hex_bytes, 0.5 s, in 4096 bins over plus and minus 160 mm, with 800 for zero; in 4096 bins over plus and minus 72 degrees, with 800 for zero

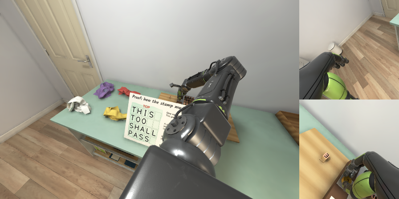R 261 552 677, 0 100 -1, 20 1 98, 11, tips 15 35 123, 24 58 125, 7 64 124, -10 40 63, -21 40 56. L -570 242 -68, 0 100 0, 87 0 -50, 96, tips 15 12 123, 21 -106 124, 4 -106 125, -13 -107 122, -28 -104 102. Base. Head -60 40. Camera 615, 0 65 76, 100 0 0

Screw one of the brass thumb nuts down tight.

80281C7D07FE808D87FFF7FB7DC8067FC7F57F280080080080180C7F77FD80E7EC80E8047FB800800800000800800800800800800800800800800800800800800800800800800800800
